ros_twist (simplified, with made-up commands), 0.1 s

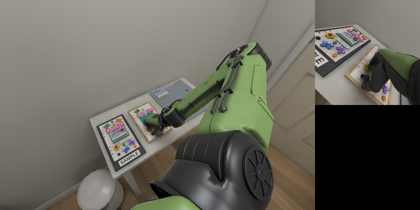R 346 -324 5, 0 8 -100, 100 -9 -1, 12, tips 17 28 106, 17 67 109, 7 43 74, -10 40 66. Base. Head -51 48. Camera 99 -62 608, 42 -52 -75, -78 -63 0

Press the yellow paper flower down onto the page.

twist: {linear: {x: 0.001, y: 0.003, z: -0.008}, angular: {x: 0.04, y: 0.06, z: 0.03}}
gripper: {position: 0.012}
thumb: {thumb_x: 0.000, thumb_y: 0.000, thumb_z: 0.000}
index: {index_x: 0.000, index_y: 0.000, index_z: 0.000}
middle: {middle_x: 0.000, middle_y: 0.000, middle_z: 0.000}
ring: {ring_x: 0.000, ring_y: 0.000, ring_z: 0.000}
cmd_vel: {linear: {x: 0.000, y: 0.000}, angular: {z: 0.00}}
head: {pan: 0.00, tilt: 0.00}
